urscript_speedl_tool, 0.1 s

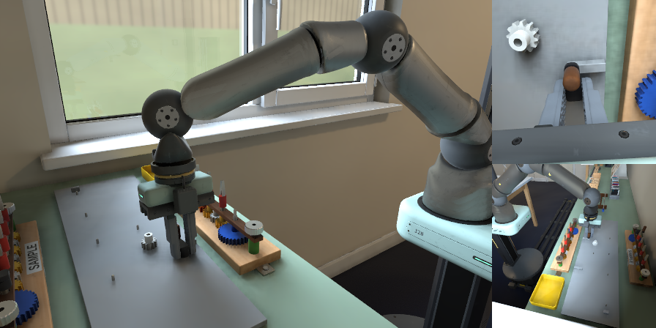R -106 321 488, 6 99 -9, 83 0 55, 17. Camera 1143, 0 33 94, 100 0 0

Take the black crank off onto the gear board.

speedl(in_tool([0.000, 0.000, 0.000, 0.00, 0.00, 0.00]), a=5)
rq_move(186)
